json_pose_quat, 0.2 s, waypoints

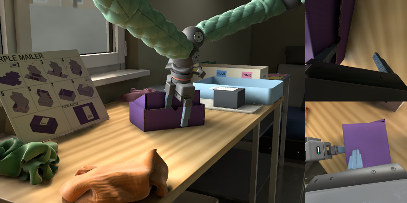R 605 319 135, -10 54 -84, 99 -6 -15, 0. L 508 353 66, 26 -2 -97, -96 10 -26, 110. Base. Camera -462 1002 338, 85 -49 -19, -50 -87 0
{"right": {"position": [0.605, 0.319, 0.135], "rotation": [0.243, -0.712, -0.641, -0.151], "gripper": 0.000}, "left": {"position": [0.508, 0.353, 0.066], "rotation": [0.088, -0.663, 0.738, -0.095], "gripper": 0.110}, "base": [0.000, 0.000, 0.000]}

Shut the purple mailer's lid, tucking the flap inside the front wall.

{"right": {"position": [0.602, 0.319, 0.121], "rotation": [0.241, -0.712, -0.642, -0.150]}, "left": {"position": [0.498, 0.354, 0.091], "rotation": [0.089, -0.663, 0.737, -0.096]}}
